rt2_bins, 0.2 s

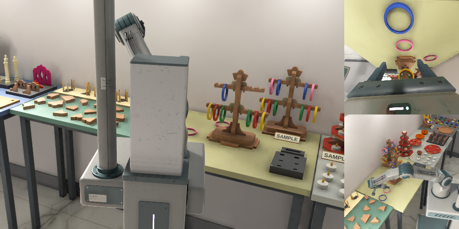R 574 -17 108, -24 -63 -74, 96 -26 -9, 86. Base. Camera -1018 -86 692, 93 6 -36, 8 -100 4

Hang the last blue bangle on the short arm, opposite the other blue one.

0 133 156 104 137 116 127 55 128 128 128
